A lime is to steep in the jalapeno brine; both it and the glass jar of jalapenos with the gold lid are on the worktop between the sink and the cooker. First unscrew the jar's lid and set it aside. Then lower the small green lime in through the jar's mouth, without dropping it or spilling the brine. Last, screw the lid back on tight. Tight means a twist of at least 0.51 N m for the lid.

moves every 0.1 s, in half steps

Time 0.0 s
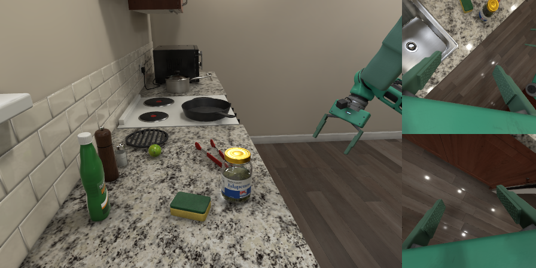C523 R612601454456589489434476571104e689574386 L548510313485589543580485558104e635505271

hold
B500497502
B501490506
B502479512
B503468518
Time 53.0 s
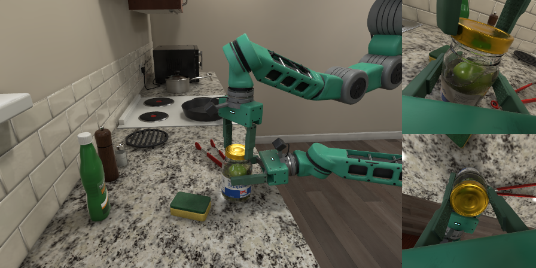C523 R524582405500600500442500581070e607545442 L518596405401512499499500600083e665573366

hold
hold
R501506502
hold
R501508502
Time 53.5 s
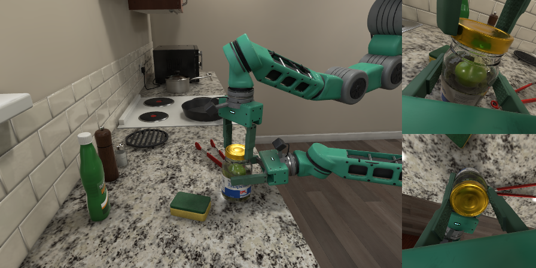C523 R524582405499600500442500581070e607545442 L518596405401512499499500600083e665573366

hold
hold
R503508501
hold
R502508499
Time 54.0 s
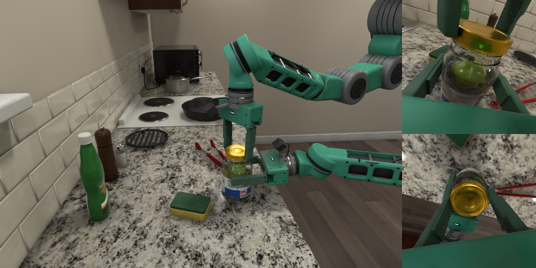C523 R524582405499600500442499581070e607545442 L518596405401512499499500600083e665573366

hold
R500502500
R500506500
R500508500
R500508500
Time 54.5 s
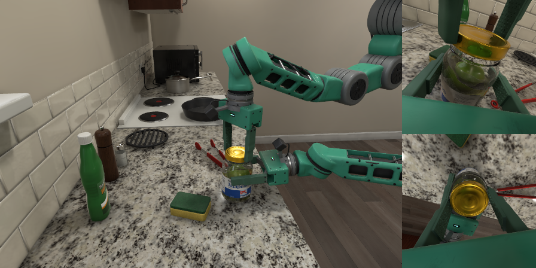C523 R524584405500600500442500581070e607546442 L518596405401512499499500600083e666573366

R502508499
R502510499
R502510499499500498500
hold
R503510501499500498500
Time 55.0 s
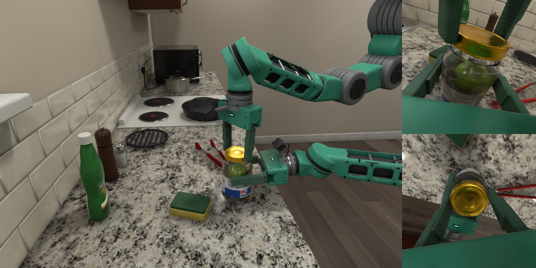C523 R524584405500600500442500581070e607545442 L518596405401512499499500600083e665573366

hold
R503508501
hold
R500500500500500500500 L500500500500500500500
hold
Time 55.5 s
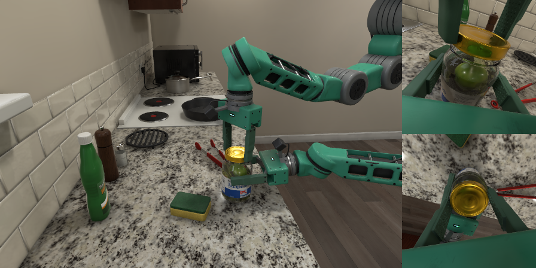C523 R524584405500600500442500581070e607546442 L518596405401512499499500600083e665573366

hold
hold
hold
hold
hold
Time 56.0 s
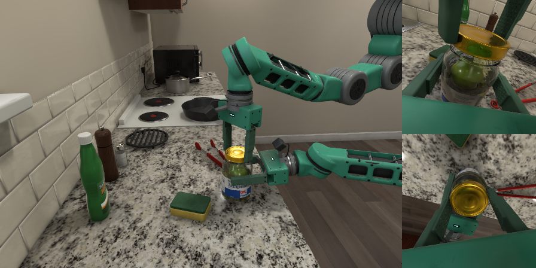C523 R524584405500600500442500581070e607546442 L518596405401512499499500600083e665573366

R500502500
R500504500500502500500
R500508500500512500500
R500508500500528500500
R500508500500550500500
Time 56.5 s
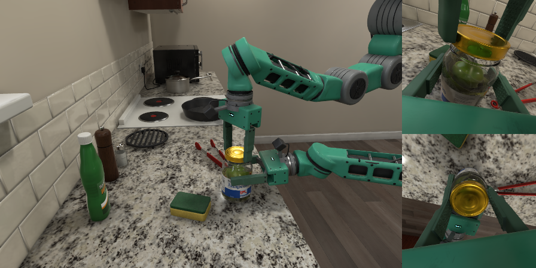C523 R524584405500600500449500586070e607545442 L518596405401512499499500600083e665573366

R500508500500568500500
R500508500500586500500
R502508499500598500500
R502506499500604500500
R502506499498606501500
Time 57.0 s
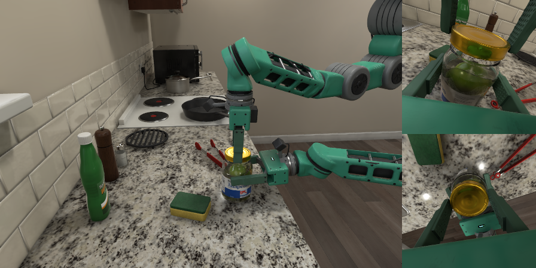C523 R524584405500600500518500598070e608542443 L518596405401512499499500600083e666573366

R501506497500606500500
R501506497500606500500
R501506497500604500500
R501506497498606501500
R501506497498604501500
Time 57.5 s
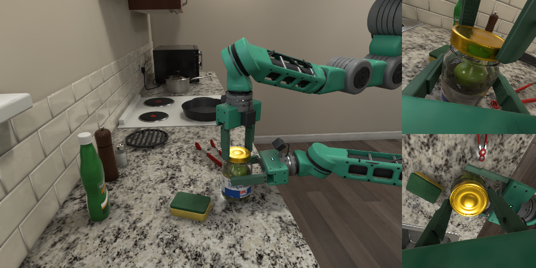C523 R524584405500600501583499555070e609537443 L518596405401512499499499600083e665573366

R500506496498606501500
R500506496498604501500
R500504496498606501500
R498504497498606501500
R498506497498604501500
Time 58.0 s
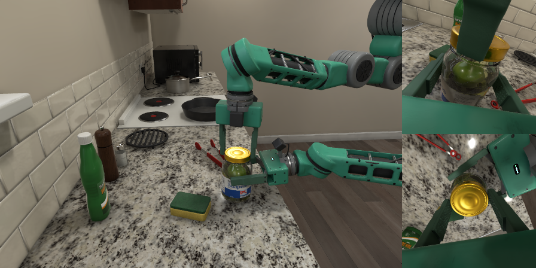C523 R524584405501600500592500461070e609533444 L518596405401513499499499600083e665573366

R498506497499604503500
R498506497499606503500
R496504498499606503500
R496504498499606503500
R496504498501606502500
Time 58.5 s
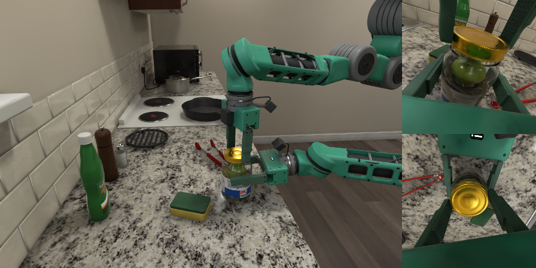C523 R524584405501600500528500404070e610528444 L518596405401513499499499600083e665573366

R496504498499606503500
R496504498499604503500
R497504499499596503500
R496504500501588502500
R496504500501574502500
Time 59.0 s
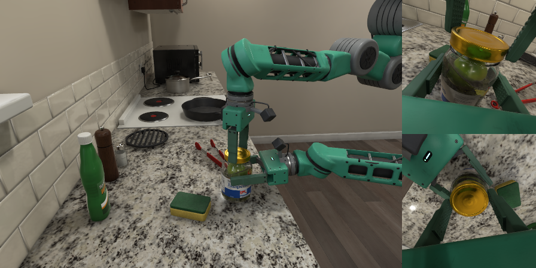C523 R524584405501600500447500415070e610524444 L518596405401513499499500600083e665573366

R496504500501560502500
R498504501501550502500
R497504502501538502500
R497504502501524502500
hold
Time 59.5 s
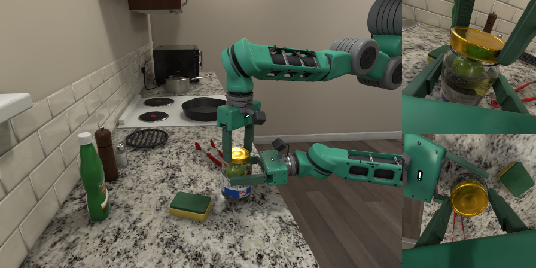C523 R524584404500600500422500437070e610524444 L518596405401513502502500600083e666573365

hold
hold
hold
hold
hold
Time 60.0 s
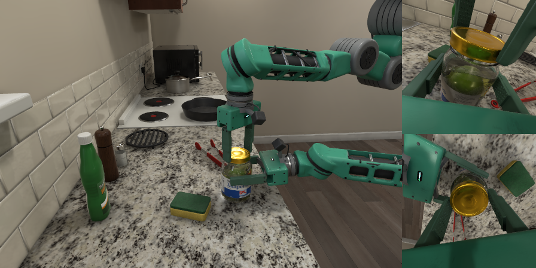C523 R524584404500600500422500437070e610524444 L518596405401513502502500600083e666573365

R500500500500500500500
hold
hold
hold
R500500500500500500500
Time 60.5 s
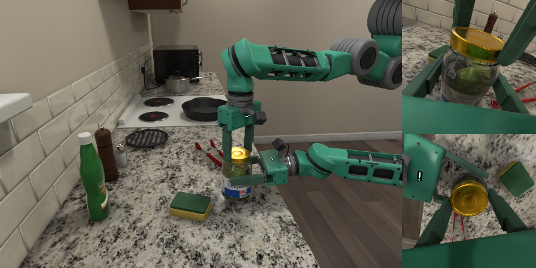C523 R524584405500600500423500436070e610524444 L518596405401512500500500600083e665573366

hold
hold
hold
hold
R500500500500502500516
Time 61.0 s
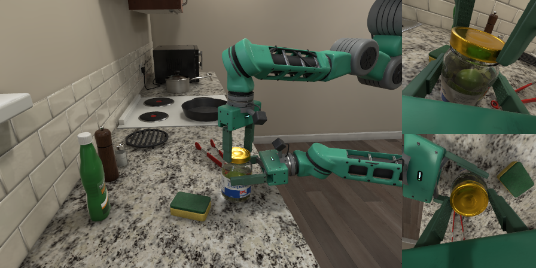C523 R524584405500600500423500436070e611525444 L518596405401512500500500600083e665573366

hold
hold
hold
hold
hold
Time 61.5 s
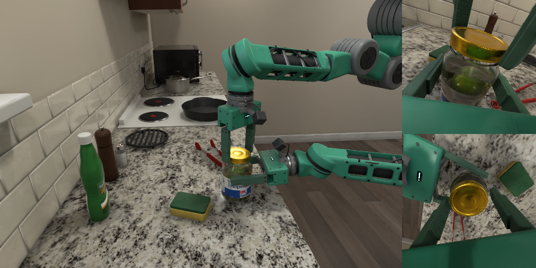C523 R524584405500600500423499436083e611525444 L518596405401512499499500600083e665573366

hold
hold
R500492500500502500500
R498480501502504499500e496500498
R495458503501498502500e494506499 L500500500500500500521e500502500
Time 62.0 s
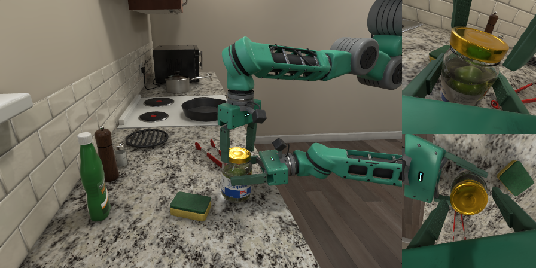C523 R524583405500600500422500438086e610524444 L518596405401512499499500600083e665573366

R492440510501488502500e496508500
R483434525501480509500e499518506 Le500500500
R466444547500478519500e502536515 Le500498500
R454458566500478526500e508550524 Le500494500
R450464576502480529500e509554525 L503504501e498496501
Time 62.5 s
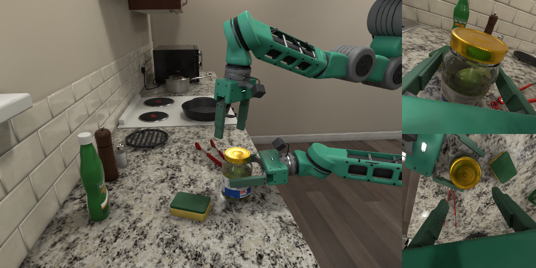C523 R518569413488599499433492427086e610531446 L518596405401512499499500600104e665573366

R448466575503480531500e509544525
R447466573501480532500e510536527 Le502504499
R448468572502480529500 L510498501
R454468566501482528500 L529496501
R461474555500484523500 L554496499
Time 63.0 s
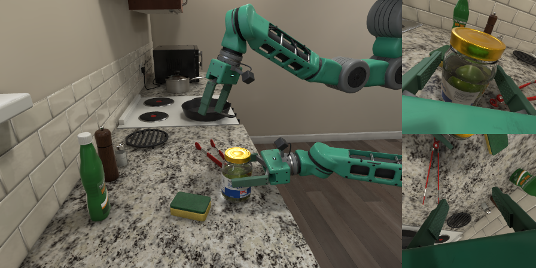C523 R505560431464593496450477416086e613539453 L520595405401512499499500600104e668574365

R471478544500488519500 L579496498
R476482534501492513500 L593484499
R482488523502494511500 L597474501
R490494514500496507500 L588464502500500500500
L574462501
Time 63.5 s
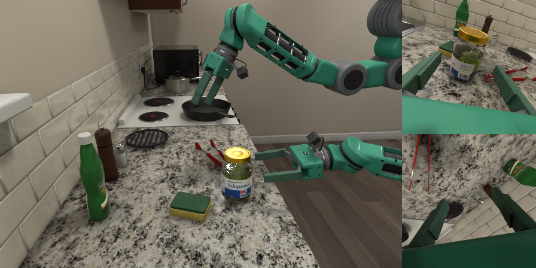C523 R500557439454589493460473413086e613542456 L542591405401512500500500600104e686578357

R498498501 L555468501
L538476500
L522486501
hold
hold
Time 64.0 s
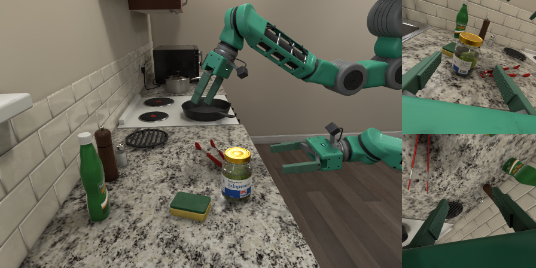C523 R500556439454588493460472413086e613542456 L551586405401512500500500600104e693578354

hold
hold
hold
hold
hold
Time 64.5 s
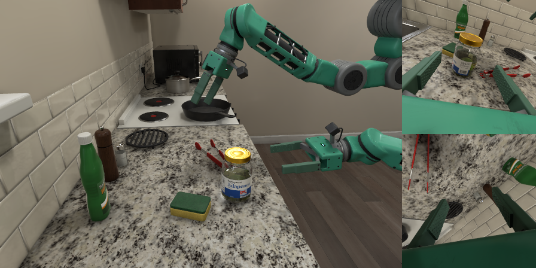C523 R500556439454588493460472413086e613542456 L551586405401512500500500600104e693579354

hold
hold
hold
hold
hold
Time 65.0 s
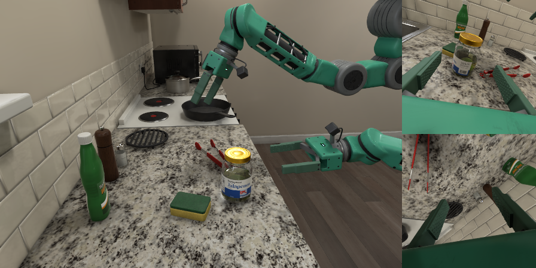C523 R500556439454588493460472413086e613542456 L551586405401512500500500600104e693579354

hold
hold
hold
hold
hold
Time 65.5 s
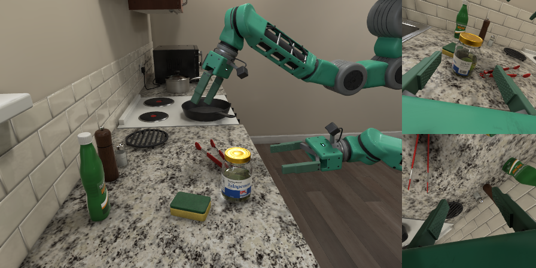C523 R500556439454588493460472413086e613542456 L551586405401512500500500600104e693579354

done
